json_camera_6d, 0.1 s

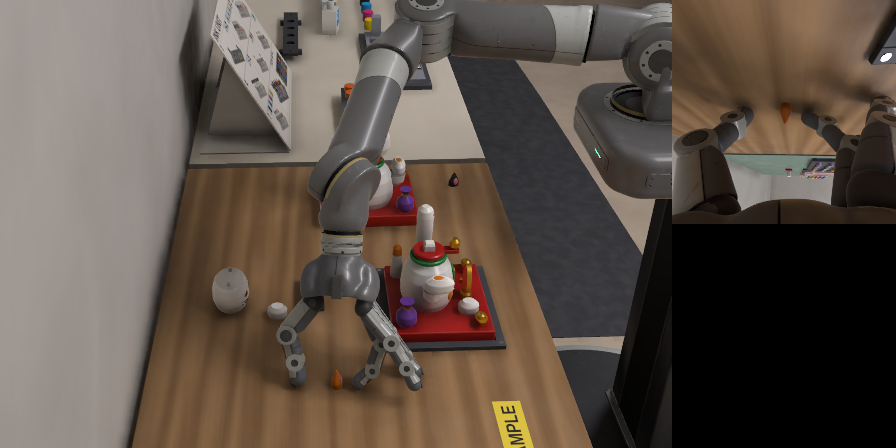R 0 216 1288, -5 99 10, 100 5 -7, 65, tips 0 -54 175, 30 115 165, 0 34 176, -30 113 166. Base. Camera 904, 0 -84 -54
{"arm": {"position": [0.000, 0.216, 1.288], "rotation": [0.072, -0.098, 0.993, 0.996, 0.052, -0.067], "gripper": 0.065, "thumb": [0.000, -0.054, 0.175], "index": [0.030, 0.115, 0.165], "middle": [0.000, 0.034, 0.176], "ring": [-0.030, 0.113, 0.166]}, "base": [0.000, 0.000, 0.000]}

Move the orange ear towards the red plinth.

{"arm": {"position": [0.004, 0.221, 1.292], "rotation": [0.092, -0.109, 0.990, 0.996, 0.020, -0.091], "gripper": 0.074, "thumb": [0.000, -0.052, 0.175], "index": [0.030, 0.109, 0.170], "middle": [0.000, 0.047, 0.178], "ring": [-0.030, 0.105, 0.171]}, "base": [0.000, 0.000, 0.000]}
